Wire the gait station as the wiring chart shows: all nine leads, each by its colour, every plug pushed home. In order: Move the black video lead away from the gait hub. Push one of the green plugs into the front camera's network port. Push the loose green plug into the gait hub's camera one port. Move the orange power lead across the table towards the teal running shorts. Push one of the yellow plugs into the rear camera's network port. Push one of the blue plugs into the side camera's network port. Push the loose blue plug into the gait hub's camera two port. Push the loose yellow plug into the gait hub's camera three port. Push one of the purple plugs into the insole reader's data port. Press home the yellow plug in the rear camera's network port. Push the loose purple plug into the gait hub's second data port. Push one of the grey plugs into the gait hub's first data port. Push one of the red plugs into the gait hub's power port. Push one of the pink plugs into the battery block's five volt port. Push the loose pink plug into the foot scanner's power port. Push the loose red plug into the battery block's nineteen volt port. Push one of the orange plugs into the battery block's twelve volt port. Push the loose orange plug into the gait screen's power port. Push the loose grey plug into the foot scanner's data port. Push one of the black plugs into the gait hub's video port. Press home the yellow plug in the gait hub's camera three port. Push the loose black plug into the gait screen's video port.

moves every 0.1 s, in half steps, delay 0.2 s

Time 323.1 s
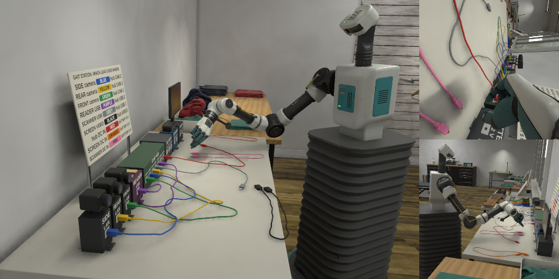C517 R487613611433574493511500401009t515529624i515565625m506543573r490540566l478540559e588597654

R508520502
R504506500
hold
hold
hold
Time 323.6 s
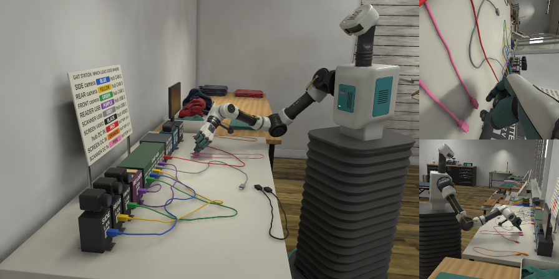C517 R490619614433574492512500401010t515529624i515564625m506544574r490540566l479539560e592598660

hold
hold
R501494498
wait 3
R508504498
R511512497500502500500
R511520497500504500500
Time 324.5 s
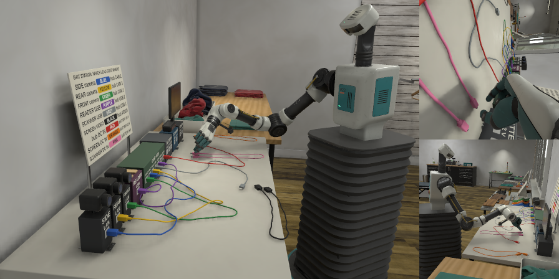C517 R490619614433574492512500401010t515529624i515564625m506544574r490540566l479539560e592598660

R509522496500504500500
R506522497
R504516498
R503506499
R503500499
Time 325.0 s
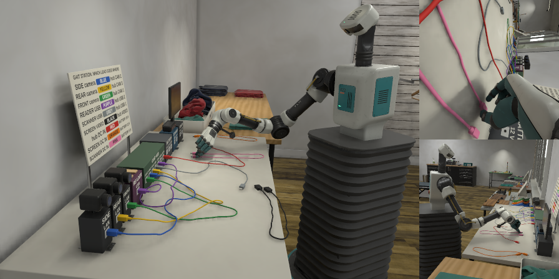C517 R492626614434574494509500400010t515529624i515564625m506544574r490540566l479539560e595601659

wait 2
Rt500505500i500495500
hold
R501498498t500505500i500495500
Rt500505500i501494500
Rt500504500i501494500
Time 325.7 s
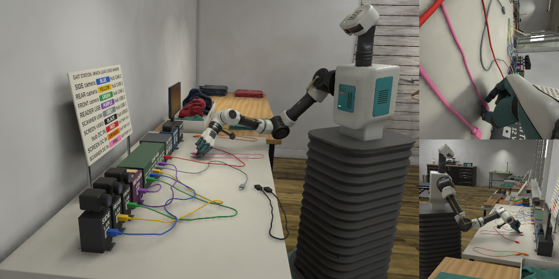C517 R492626614433574494509500400005t515532624i515562626m506544574r490540566l479539560e595601659

Rt500501500i500496500
Rt501511496i502488495m500500499r500500499l500500499
Rt502522491i504478490m500500497r500500497l500500497
Rt504530486i506471485l501500497
Rt504528487i505472486m500500497r500500497
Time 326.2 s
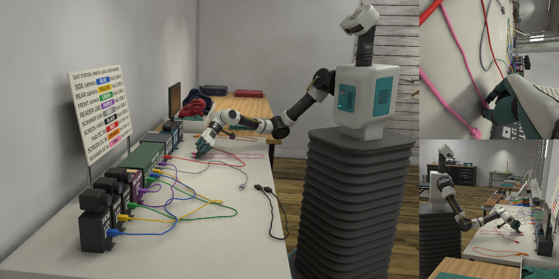C517 R492626614433574494509500400000t515535624i516558626m506544574r490540566l479539559e595601659

R504488500501502498500t505528487i504471485m500500497r500500497l501501497
R502462501m500500497
R493436489500506500500t506524490i505474488m500500497r500500497
R478424469499510502500t505517494i503482493m500500497r500500497l500500498
R458438448499514502500t504512496i502486495m500500497l500500498
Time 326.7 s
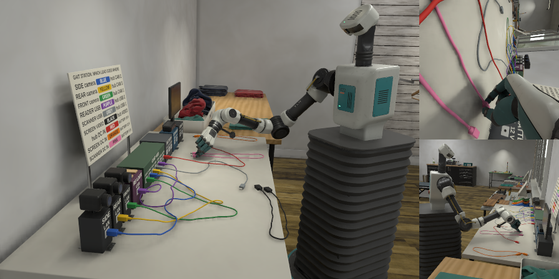C517 R492621614434575495508500400000t513537624i516557625m506544569r490540561l479540555e594600659

R438468430500518500500m500500497r500501497l500500498
R432498434501518498500t503514495i503485494m500500497l500501498
R433516455502518501500t503518494i503482493m500500497
R444520482502514501500t503521492i504479491m500501498r499501499
R455514498502508501500t503524490i504477489l500501499
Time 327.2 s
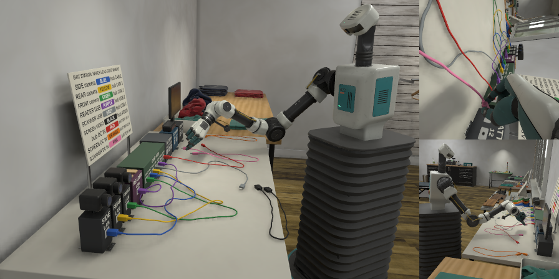C517 R479613601434575502496499400000t515536624i516558626m507544565r490541558l479540552e584598638

R470504504t504526489i505474488r500501499
Rt505529487i506472486r500501499
R500496500t505526489i504475488
Rt504518493i503483493m500500499r500501499
Rt503513495i502487495
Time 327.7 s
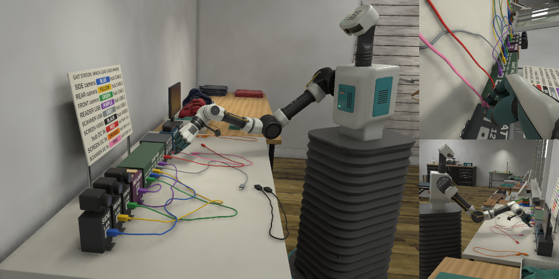C517 R469616599434575507489500401000t515536624i516557625m507545563r490542556l478541551e578593630

R500498500
R498498503
R494496503500498500500t502514496
R491496504
R492496502
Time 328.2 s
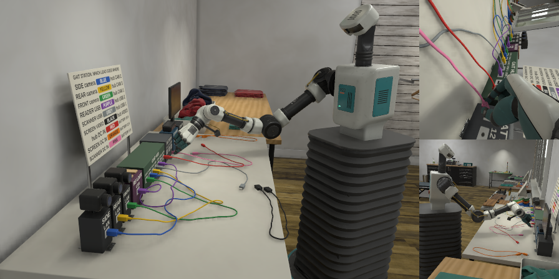C517 R468616600434575507489500401001t516536624i516557625m507545562r490543556l478542551e578593630

hold
hold
hold
R502496497
R500496496
R495494497
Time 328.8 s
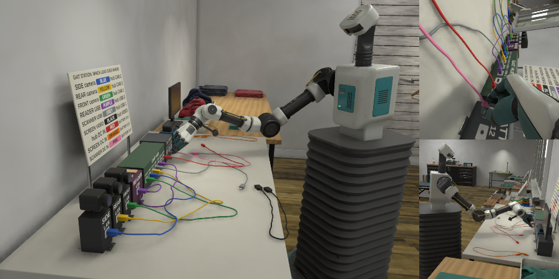C517 R466616600434575507490500400001t515536624i516557625m507545562r490543556l478542551e576591630

R492494502
R495494501
Rt501516495i502486495
Rt501519493i503483493m500500501
Rt502521492i504480492
